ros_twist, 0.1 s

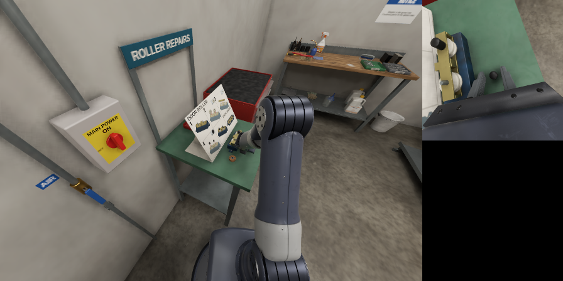R 603 11 20, 54 -22 -81, -36 -93 1, 36. Base. Camera 22 162 669, 69 7 -72, 11 -99 0

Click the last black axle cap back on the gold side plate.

twist: {linear: {x: 0.000, y: 0.000, z: 0.000}, angular: {x: 0.00, y: 0.00, z: 0.00}}
gripper: {position: 0.000}
cmd_vel: {linear: {x: 0.000, y: 0.000}, angular: {z: 0.00}}
